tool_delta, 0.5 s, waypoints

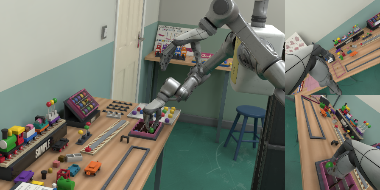R 108 747 1964, 0 100 0, -86 1 -51, 9, tips 16 32 134, 17 67 136, 7 48 70, -11 46 62. L 159 297 1353, 0 100 0, 99 0 -14, 104, tips 9 10 133, 25 -112 135, 6 -113 135, -11 -113 131. Base. Camera 802, 2 28 96, 100 -8 0

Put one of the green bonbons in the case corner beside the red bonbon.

R501501510499500499491t501509498i501492498m500500500r500500500 L501500500 B500500500
